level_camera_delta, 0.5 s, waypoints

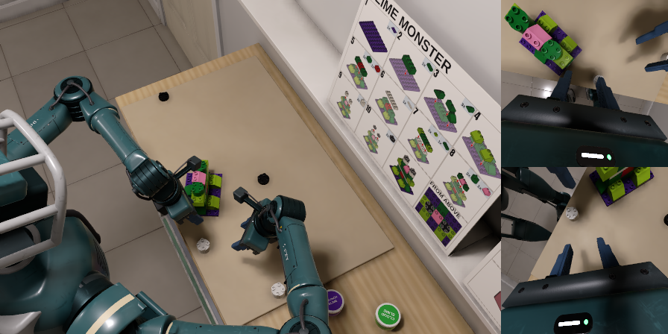R -60 1140 575, -48 86 19, 37 -1 93, 46. L -177 1126 636, 29 94 16, 46 0 -89, 46. Base. Camera 1242, -3 83 56, 100 4 0

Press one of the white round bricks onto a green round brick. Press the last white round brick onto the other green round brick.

R530511464499459495500 L516548459492451509500 B500500500
